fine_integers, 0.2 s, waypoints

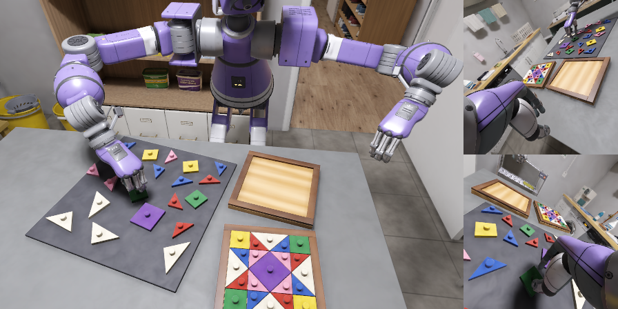R 549 -228 50, 0 0 -100, 52 85 0, 13, tips 15 27 124, 15 67 125, 6 44 75, -10 40 66. L 446 404 150, 0 0 -100, -76 65 0, 25, tips 15 -27 124, 21 -67 125, 4 -67 125, -12 -67 122. Base. Camera 1040 86 638, -74 -8 -67, -11 99 1
54858,-22824,4988,-8465,-30237,-51,1313,1506,2709,12393,1512,6667,12529,638,4377,7452,-1006,4038,6589,44556,40375,15048,-13117,28513,-44,2513,1498,-2680,12446,2097,-6688,12547,407,-6697,12524,-1243,-6708,12164,0,0,0

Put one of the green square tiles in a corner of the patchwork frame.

54985,-22952,3459,-8560,-30224,-21,678,1506,3109,12393,1512,6167,12529,623,4311,7426,-1006,4038,6690,44501,40383,15074,-13280,28491,31,2465,1516,-2681,12450,2093,-6698,12464,409,-6646,12542,-1246,-6738,12166,30,52,1
